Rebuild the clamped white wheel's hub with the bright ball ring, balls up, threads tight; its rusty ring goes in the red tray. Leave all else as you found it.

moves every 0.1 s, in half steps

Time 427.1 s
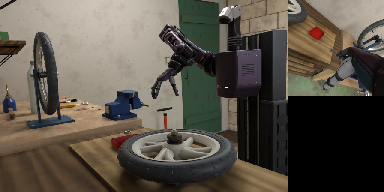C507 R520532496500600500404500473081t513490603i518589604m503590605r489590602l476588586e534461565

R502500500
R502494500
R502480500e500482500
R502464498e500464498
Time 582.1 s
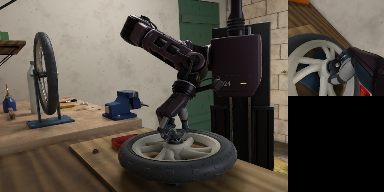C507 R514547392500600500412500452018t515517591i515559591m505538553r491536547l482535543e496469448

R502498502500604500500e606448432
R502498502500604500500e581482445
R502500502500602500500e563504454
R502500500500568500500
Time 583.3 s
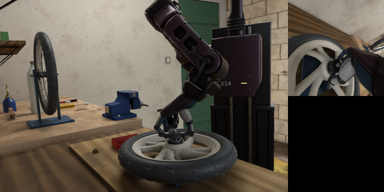C507 R515547392500600500400500507021t515516591i514561592m505538553r491536547l482535543e514461437

R502500502500400500500e440492550
R502498500500398498500t499498500e420512561
R504498499500398498500i500501500m500499503r500500501l500500502e399542573
R502500500498398498500t500501500m500500505r500498505l500499503e391570585
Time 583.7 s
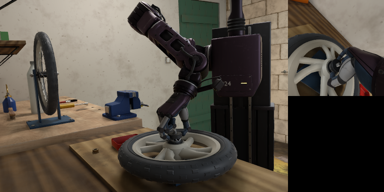C507 R515547392500600501422501438026t514512591i514564592m505537554r491536547l482535543e498463449

R500500500498398500500i499501500m500500505r500499504l500498505e399586592
R500500500498398500500m500500503
R500500500500400500500m500500503r500500502l501499503e455538567
R504500497500410500500m500500504
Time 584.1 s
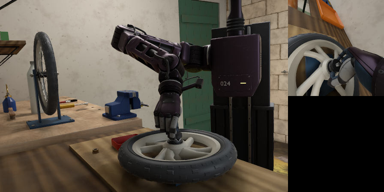C507 R515547392499600501485501401025t514513591i513565592m505537558r491535552l482533548e482476466

R504502497500422498500m500500504r500500502e487510527
R504502497500428498500m500500505r500500501
R504502497500432500500m500500505e489532508
R504502497500434500500m500501505r500499501
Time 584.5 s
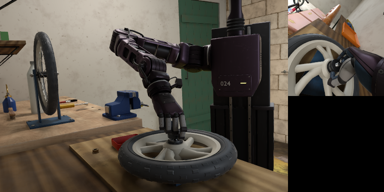C507 R515546392500600500533500406025t514513591i513565592m505536560r492535554l482533549e480479469

R504502501502430500500m500501504
R504502501502418500500m500501503
R504502501500408500500
R504500501500400500500
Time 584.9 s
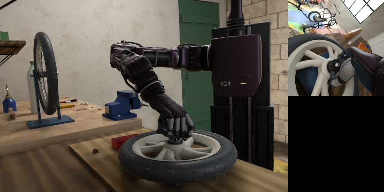C507 R515547392500600500583500444025t514513591i513565592m505537564r492534554l482533549e480490465

R504500501500400500500
R504500501500414500500e535510437
R505500503500430500500e535484445
R505500503500440500500m500500497e539460446
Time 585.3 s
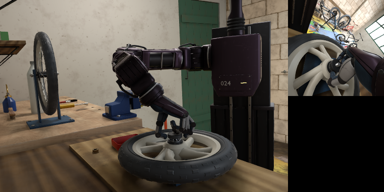C507 R515547392500600500600500504025t514513591i513565592m505537564r492534554l482533549e486493453

R502498502500454502500e538450454
hold
Rm500500498
R500498502500500500500
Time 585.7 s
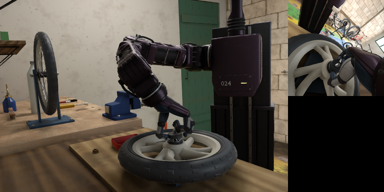C507 R515547392500600500597500524025t514513591i513565592m505537562r492534554l482533549e491487447

Rm500499498
hold
Rt500505500i501495500m500499501r500500501l500500501
R500500502500502500500
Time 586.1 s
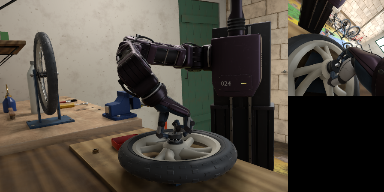C507 R515547392500600500597500524024t514514591i513564592m505537561r492534555l482533549e491487447

R500500502500504500500i501495500
Rt500499499i500499499
R502502502498504500500t500502498i500497498m500500499r500500499l500500499
Rt500506498i500494498m500500497r500500497l500500498
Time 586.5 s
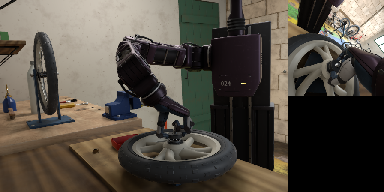C507 R515547392500600500598500522021t513515590i514560591m505537561r492534555l482533549e491487447

R500500502500528500500t500508498i501493498l501500498
R500500502500570502500t501508498i501492498m500500497l501500498
R500500502500602502500t501509498i501492498r500500498l501501498e450498580
R500500502500614500500m500500497r500500498
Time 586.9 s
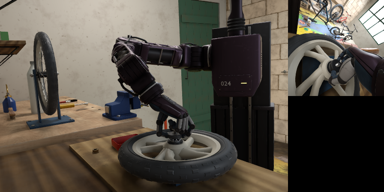C507 R515547392499600501595501469019t513517590i514560591m505537557r492534552l483533547e484486457

R500500500498610498500i501491498r500500498l500500498e474460568
R502500500498606498500m500500498r500500498l500500498
R504500499498594498500m500500498r500500498e525400512
R502500502498568498500
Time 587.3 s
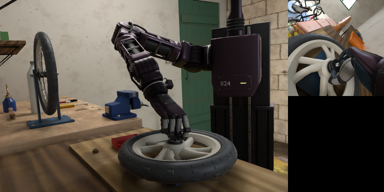C507 R515547392500600500551500414018t513518591i514560591m505537555r492534549l482533545e484472465

R502498502500548500500m500500498r500501498l500501499e534434488
R502500502500538500500e519468492
R502500502500536500500t501507498i501492497l500501499e506490499
R504500501500536500500t501508498i501491497r500501499l500501499e491512506
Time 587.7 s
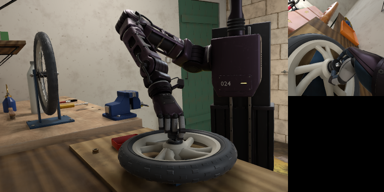C507 R515547392500600500528500404018t513518591i514560591m505537553r492535548l482534544e488463464

R504502501500544500500e476538513
R504502501502572500500e465570510
R502500502500600502500t503507498r499501499
R500500502498614502500
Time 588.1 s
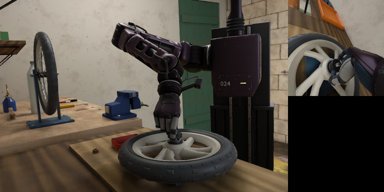C507 R515547392500600500468500405018t514518591i514560591m505537553r491536547l482535543e484473464

R502500502498614500500e536504432
R504500501500614500500e560478418
R504500501502614502500e587450411
R504500501502614502500e608438413
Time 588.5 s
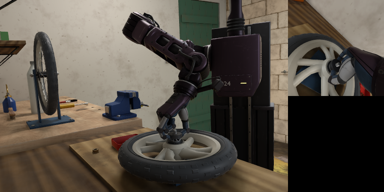C507 R515547392501600500409501459018t514518591i514560591m505537553r491536547l482535543e496469448

R502500502502614502500e604456426
R502500502502614502500e589484439
R504498501500604500500e572500450
R504498499500564500500
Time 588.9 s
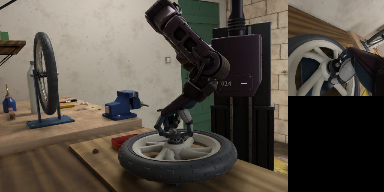C507 R515547392499600499405500533018t514517591i514560591m505537553r491536547l482535543e514463435

hold
hold
Rt500508498
Rt500504499i501496499
R502500502502492500500t500499500i500500501
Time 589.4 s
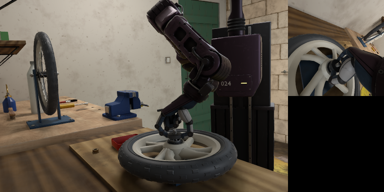C507 R515547392499600499407500537019t513517591i514560591m505537553r491536547l482535543e516464434

R502500502502456500500t500497500i500502500e494482513
R500500500502420500500t500495500i500504500
R502500502502402500500e455482541
R502500502500398498500e436496550
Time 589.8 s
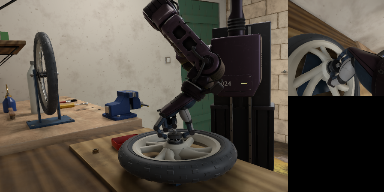C507 R514547392499600500400499498024t514513591i514563592m505537553r491536547l482535543e511460439

R502498500500398498500t500500499m500499503r500499502l500499502e418514562
R504498499500400500500i500501500m500500505r500499503l501498503e401542573
R504500499500398500500i499501500m500500505r501497504l501498505e393568584
R502500500500398498500m500500505r500499505e401582591
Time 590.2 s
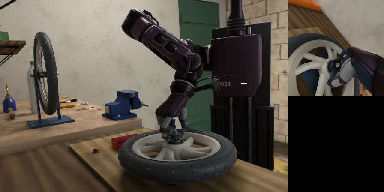C507 R515547392500600501435500424026t514513590i514565592m505537556r491534550l482533546e492467454

R500502498500400498500t500501500m500500506l500500503e426564585
R500502498498400500500m500499505r500501503e452546570
R504502499500410500500m500500504
R504504499500422498500m500501504r500500501
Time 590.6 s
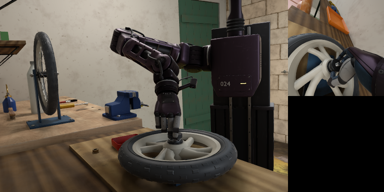C507 R515547392499600500501500400024t514513590i513565592m505536560r492534554l482533549e481477468

R504504497500430498500e494500513
R503502495500434500500m500502504e489534506
R505502495500434500500m500502504
R504504499502432500500
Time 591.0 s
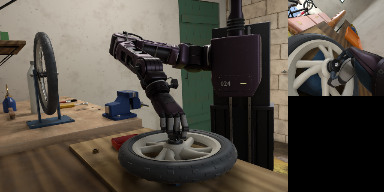C507 R515546392499600499544500410024t514514590i513565592m505536561r492534554l482533549e479482470

R504504501502422500500m500501503
R504500501502410498500
R504498501502402498500
R506500501500402500500
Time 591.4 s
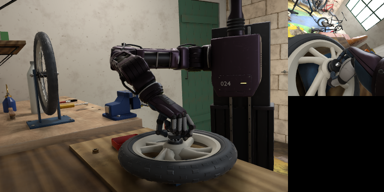C507 R515547392500600500591500459025t514514590i513565592m505538564r492534554l482533549e481493463

R506500501500414500500m500499499e535512435
R506500501500430500500m500499498e535488445
R504498501500438500500m500500499e539466446
R502498502500452500500m500500498e540450450
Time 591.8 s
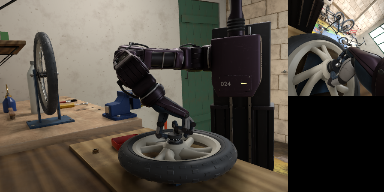C507 R515547392500600500600500508025t514514590i513565592m505537563r492534554l482533549e488491450

R500498502498476502500
R500498502498494502500m500499498
hold
hold
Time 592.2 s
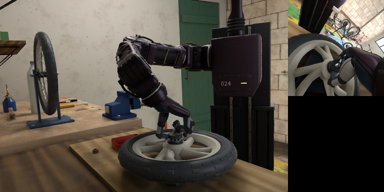C507 R515547392500600500597500524025t514514590i513565592m505537562r492534554l482533549e491487447

R502498500500502500500t500504500i501495499m500499500r500500501l500500501
R502498500500504500500m500500501
Ri501495500
R502500502500504500500t500499500i500499500
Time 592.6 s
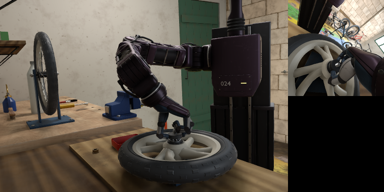C507 R515547392500600500597500523020t514516590i514561591m505537562r492534555l482533550e491487447

Rt500502499i500498499m500500499r500500499
R502500502500510500500t500505499i500495498m500500497r500500497l501500498
R500500502500548502500
R500500502500588502500t501506499i501494499m500500497e452496574
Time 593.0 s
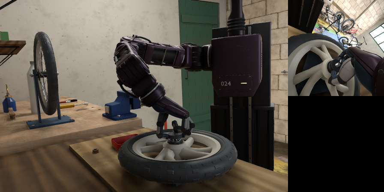C507 R515547392500600500600500508019t513517590i514560591m505537560r492534553l482533548e489486450

R500500502498610500500t501507499i501494499m500500497r500500498l501500498
R500498502498612498500i501493498r500500498
R500498502498608498500t501508498i501492498m500500498r500500498l500500498
R502500502498602500500t501508498m500500498r500500498l500500498e513412524
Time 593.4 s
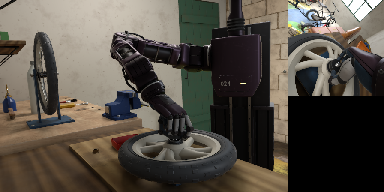C507 R515547392499600500569501428019t513518590i514560591m505538557r492534551l482533546e481481465

R504500501498582498500m500500498r500500498
R502498502498556498500m500500498r500501498l500500498e540418485
R502500502500542500500m500500498r500501498e528450487
R502500502502538500500m500500498l500501499e515476493
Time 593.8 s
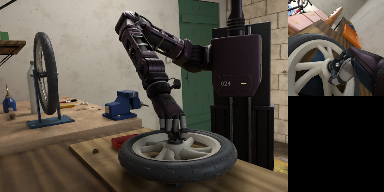C507 R515547392500600500537500407018t513518590i514560591m505538555r492534548l482533544e488464464

R502500502500536500500m500500498r500501499l500501499e498500502
R504500501500536500500m500500498
R504502501500556502500l500501499e468558514
R502502502500586502500r499501499e470576501
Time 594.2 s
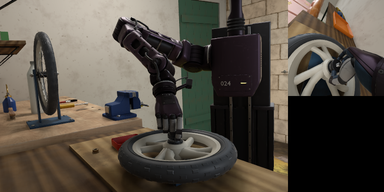C507 R515547392500600501498501400018t512518590i514560591m505538553r492535547l482535543e485468465

R500500502498608500500t503507498
R502500502498614500500e526516440
R504500501500614502500e549488422
R504500501502614502500e577460411
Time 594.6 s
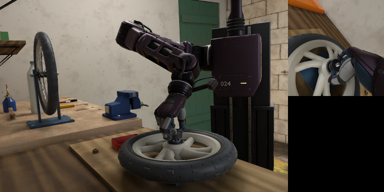C507 R515547392501600500426500433018t514518590i514560591m505538553r491536547l481535543e489473455

R504500501502614502500e600440411
R502500502502614502500e611442419
R502500502502614502500e600468433
R502498502500616502500e583494442
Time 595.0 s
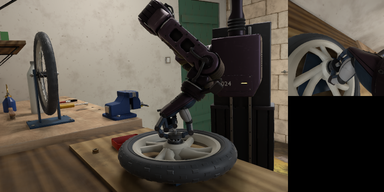C507 R515547392500600499400500509018t514518590i514560591m505538553r491536547l481535543e509463439

R502498500500586502500e556502461
R502500500502542500500
R502500502
hold
